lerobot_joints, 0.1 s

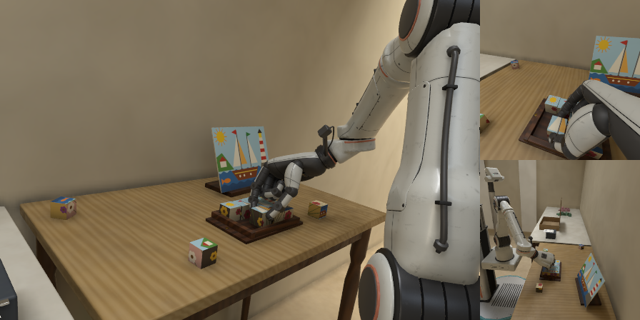R joints 51 10 115 -104 -76 133, 483 -202 54, 0 53 -85, 100 0 0, 18, tips 21 40 176, 22 95 178, 9 64 88, -15 61 80, -31 59 72. Torso joints 335. Base. Camera -23 416 349, 69 -70 -21, -69 -71 11
{"j1.pos": 50.9, "j2.pos": 9.9, "j3.pos": 114.9, "j4.pos": -104.3, "j5.pos": -76.4, "j6.pos": 132.6, "grip.pos": 13, "thumb_x.pos": 21.5, "thumb_y.pos": 40.3, "thumb_z.pos": 175.9, "index_x.pos": 21.8, "index_y.pos": 95.4, "index_z.pos": 177.5, "middle_x.pos": 9.2, "middle_y.pos": 64.3, "middle_z.pos": 88.4, "ring_x.pos": -14.5, "ring_y.pos": 60.6, "ring_z.pos": 79.8, "little_x.pos": -31.1, "little_y.pos": 59.2, "little_z.pos": 72.4, "t1.pos": 335.2, "forward.pos": 0.0, "left.pos": 0.0, "turn_left.pos": 0.0}

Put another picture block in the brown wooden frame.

{"j1.pos": 50.9, "j2.pos": 10.4, "j3.pos": 115.0, "j4.pos": -104.3, "j5.pos": -75.7, "j6.pos": 131.8, "grip.pos": 2, "thumb_x.pos": 22.5, "thumb_y.pos": 56.3, "thumb_z.pos": 171.9, "index_x.pos": 23.8, "index_y.pos": 79.4, "index_z.pos": 173.5, "middle_x.pos": 9.2, "middle_y.pos": 64.4, "middle_z.pos": 88.4, "ring_x.pos": -14.8, "ring_y.pos": 60.7, "ring_z.pos": 79.8, "little_x.pos": -30.2, "little_y.pos": 58.9, "little_z.pos": 72.9, "t1.pos": 335.2, "forward.pos": 0.0, "left.pos": 0.0, "turn_left.pos": 0.0}
